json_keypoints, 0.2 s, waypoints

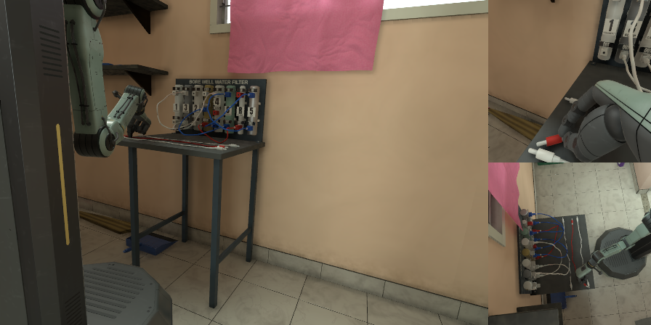R 549 202 740, 4 52 -86, 100 -7 0, 0, tips 18 54 145, 30 58 146, 8 52 85, -13 49 76. Base. Camera -565 -648 887, 95 23 -20, 24 -97 5
{"arm": {"points": [544.6, 140.3, 842.6, 539.0, 203.1, 740.0, 558.9, 201.7, 740.0], "thumb": [17.6, 53.6, 144.6], "index": [29.6, 57.8, 146.5], "middle": [8.2, 52.5, 85.3], "ring": [-13.0, 48.5, 75.8]}, "base": [0.0, 0.0, 0.000]}

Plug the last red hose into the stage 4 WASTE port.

{"arm": {"points": [545.0, 167.2, 839.7, 546.6, 229.9, 736.9, 566.3, 226.1, 736.8], "thumb": [20.7, 55.9, 144.7], "index": [24.0, 55.9, 146.1], "middle": [8.2, 52.5, 81.2], "ring": [-13.1, 48.5, 73.3]}, "base": [-0.1, 0.0, 0.000]}
